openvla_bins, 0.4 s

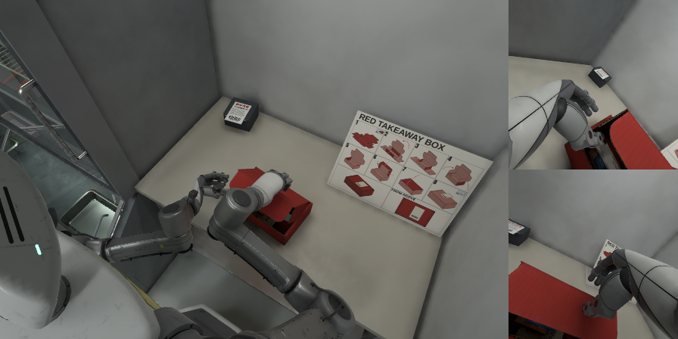R 55 63 959, 21 31 93, 66 -74 10, 42, tips 14 20 135, 25 79 136, 7 78 135, -11 79 131. L -90 49 1062, 87 -6 48, 42 62 -67, 41, tips 14 -21 134, 25 -79 135, 6 -79 135, -12 -80 131. Base. Camera 1827, -2 -57 -82

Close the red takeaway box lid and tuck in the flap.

128 127 129 128 128 128 101 128 130 127 128 128 128 128 128 128 128 128 128 108 95 148 140 132 182 100 128 128 128 128 128 128 128 128 128 128 128 128 128 128 128
